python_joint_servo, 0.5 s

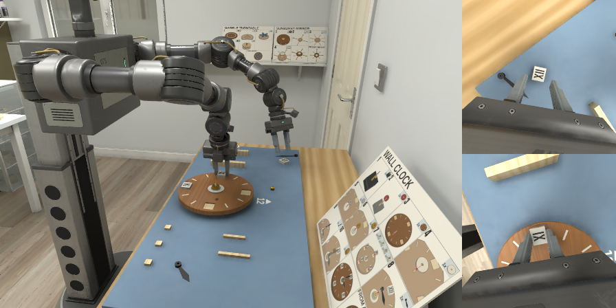R joints 93 9 -114 97 -53 0 -90, 490 -8 60, 1 24 -97, 100 -4 0, 29. L joints 94 20 -125 61 -40 20 -88, 708 211 71, 22 -26 -94, -76 -65 0, 46. Torso joints 754. Camera 655 -991 566, -12 91 -40, 99 13 0
right.servo_j([1.628, 0.153, -1.983, 1.700, -0.919, 0.004, -1.564])
right.gripper.move(0.029)
left.servo_j([1.647, 0.347, -2.185, 1.065, -0.706, 0.348, -1.529])
left.gripper.move(0.046)
torso.move(0.754)

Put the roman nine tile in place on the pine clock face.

right.servo_j([1.626, 0.148, -1.986, 1.694, -0.923, 0.010, -1.564])
right.gripper.move(0.041)
